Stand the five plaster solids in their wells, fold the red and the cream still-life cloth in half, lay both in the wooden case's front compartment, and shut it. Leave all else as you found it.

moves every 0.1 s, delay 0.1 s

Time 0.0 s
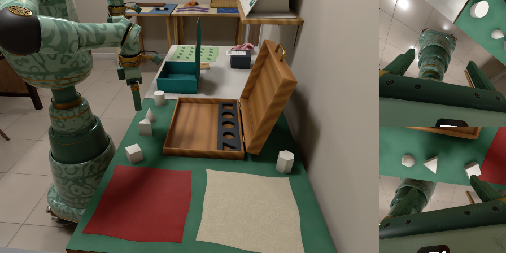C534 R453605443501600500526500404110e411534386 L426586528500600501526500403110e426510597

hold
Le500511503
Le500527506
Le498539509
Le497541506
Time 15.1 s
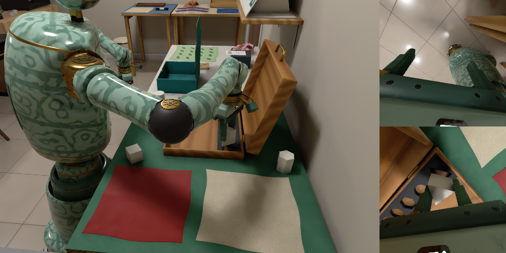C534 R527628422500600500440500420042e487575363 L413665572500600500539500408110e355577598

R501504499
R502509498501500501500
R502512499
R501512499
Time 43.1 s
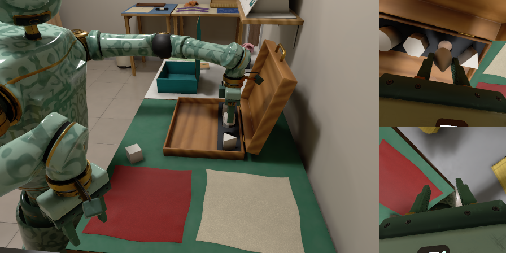C534 R446615328500600500441500419054e388570287 L533624443500600500489500401037e475572486

hold
L499498500
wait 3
L499508498
L500517497
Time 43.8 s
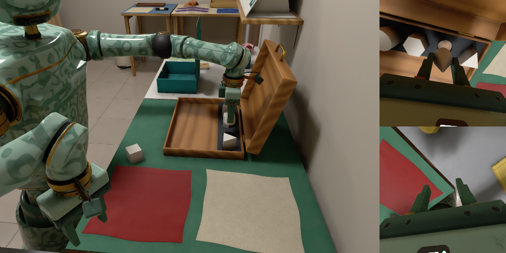C534 R446615328500600500441500419054e388570287 L532624443500600500489500401037e475572486

L500520497
L500517498
L499509499
hold
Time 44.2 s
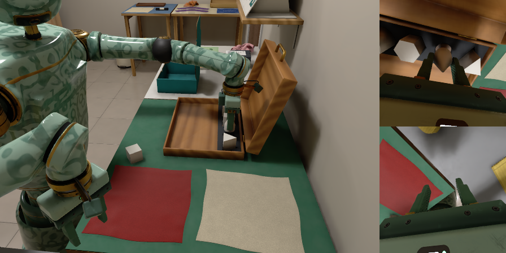C534 R446615328500600500441500419054e388570287 L533631442500600501489501401037e475576485

hold
L500500500
hold
hold
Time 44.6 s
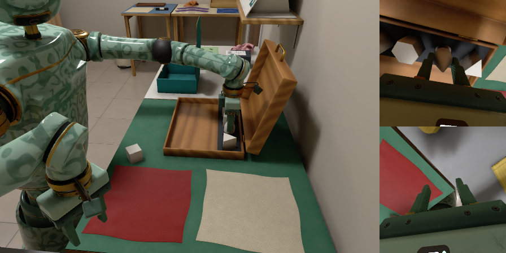C534 R446615328500600500441500419054e388570287 L533632442500600500489500401037e474576485

L499504501
L499509501
L500512501
L500512500
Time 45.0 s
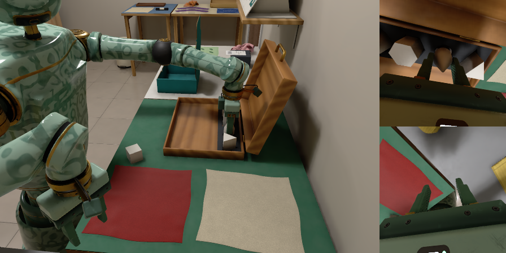C534 R446615328500600500441500419054e388570287 L533635442500600501489501401037e474578485

L499511500
L499510500
L500506500
hold
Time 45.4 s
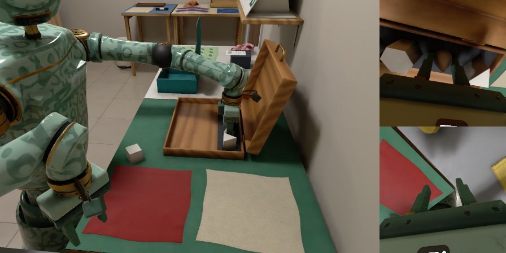C534 R446615328500600500441500419054e388570287 L533640442500600500489500401037e474580484

hold
L500501501499500500510
L500501501499500500508
hold
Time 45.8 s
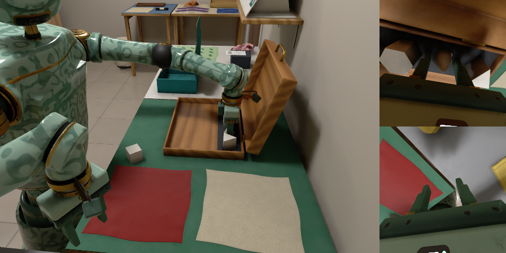C534 R446615328500600500441500419054e388570287 L533640442500600500489500401047e474581484

L499499500
L499497500
L499486500
L499474500
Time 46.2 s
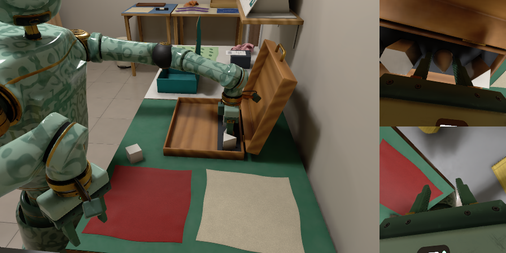C534 R446615328500600500441500419054e388570287 L533640442500600500489500401045e474581485

L495465498500502500500
L488465496500505500505
L471476491500517500500
L454488487500530500505
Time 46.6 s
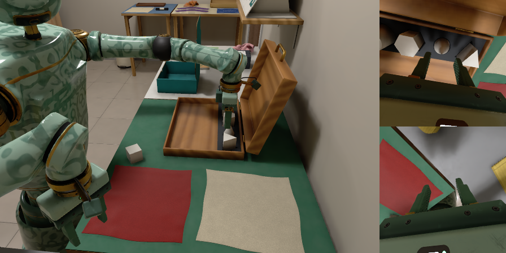C534 R446615328500600500441500419054e388570287 L529626441501600500484500401050e475575488

L447496486501538500500
L450498486501542501503
L454499487500544501500
L457499488500544501500
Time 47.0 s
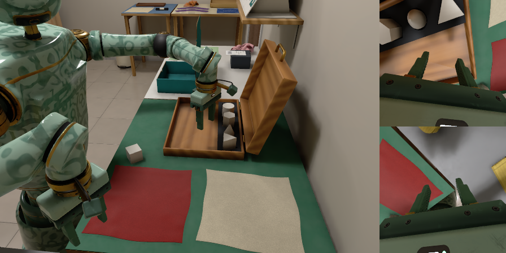C534 R446615328500600500441500419054e388570287 L511624435501600500440501420057e474575497

L458500488500544501500
L460499488500544501506
L461499488500544501500
L460499489500544501503
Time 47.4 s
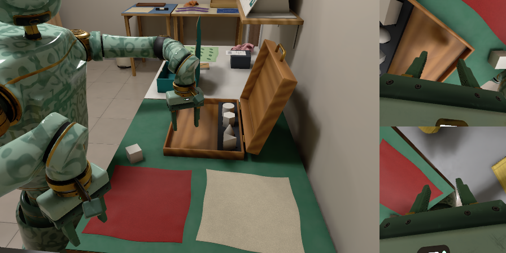C534 R446615328500600500441500419054e388570287 L492624429501600500402501480063e473578499

L459499489500544500500
L458499488500543500503
L456499487501543501500e500510484
L454498486501542501504e500510480
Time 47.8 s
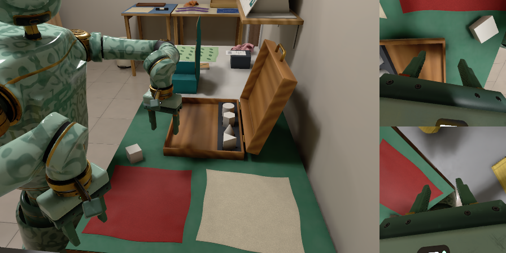C534 R446615328500600500441500419054e388570287 L475624424500600500410501543069e473581496

L450500485500538500500
L451503486500533500500
L463509490500522500500
L479514494500511501500
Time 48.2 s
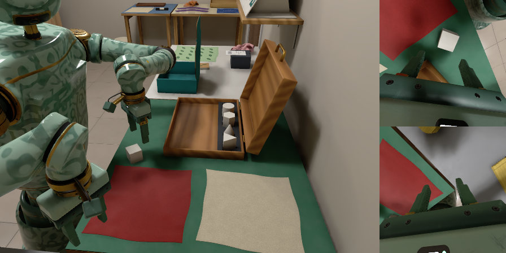C534 R446615328500600500441500419054e388570287 L455624418501600500444500583073e473585487

L491511498
hold
hold
hold
L500507500
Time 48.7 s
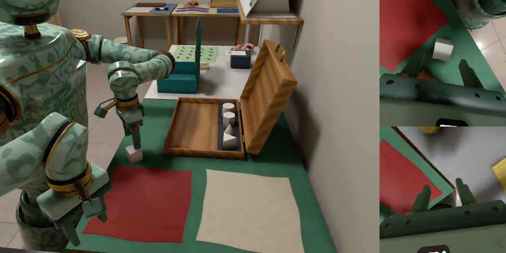C534 R446615328500600500441500419054e388570287 L451628417500600500449500586073e473588484

L500516499e496519500
L499520499e494523500
L499520499
L499518499
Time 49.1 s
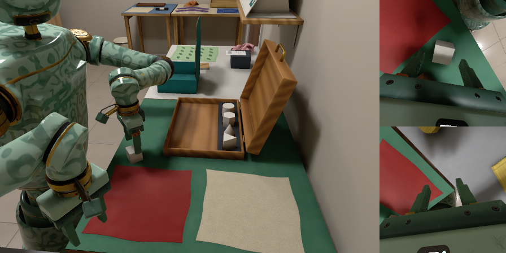C534 R446615328500600500441500419054e388570287 L451634416499600500449500586073e471594484

L499516499
L499509500
hold
hold
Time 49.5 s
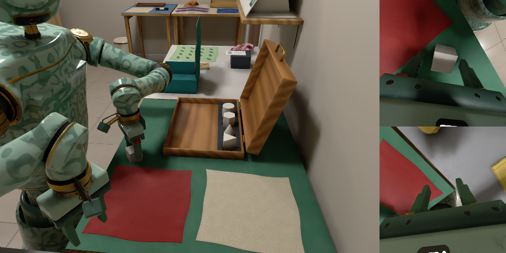C534 R446615328500600500441500419054e388570287 L451640416500600500449500586073e469600484

hold
L500500500500500500464
hold
hold
